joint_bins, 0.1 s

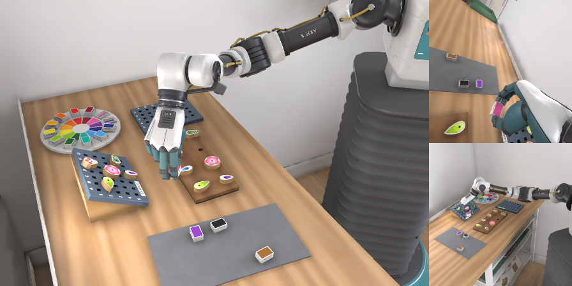R joints 29 63 80 66 -73 -10, 504 -594 117, 0 0 -100, 100 2 0, 28, tips 15 26 124, 24 69 125, 7 69 125, -10 43 56, -22 42 51. Torso joints 274. Base. Camera 1187 -364 703, -80 -16 -58, -20 98 1

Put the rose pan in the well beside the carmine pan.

128 128 129 128 128 128 34 128 128 128 128 128 128 128 128 128 128 128 128 128 128 128 128 132 115 118
